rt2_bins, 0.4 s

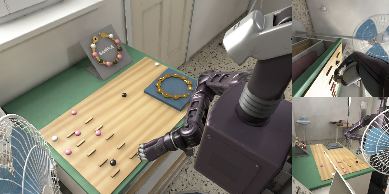R 320 34 51, 77 0 -63, 2 100 3, 9, tips 12 25 104, 13 55 105, 6 37 56, -8 34 51, -17 33 46. Base. Camera 18 370 793, 45 -54 -71, -77 -64 0

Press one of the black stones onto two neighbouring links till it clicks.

0 140 116 129 148 167 117 255 128 128 128 128 128 128 128 129 126 127 129 126 128 129 127 128 128 128
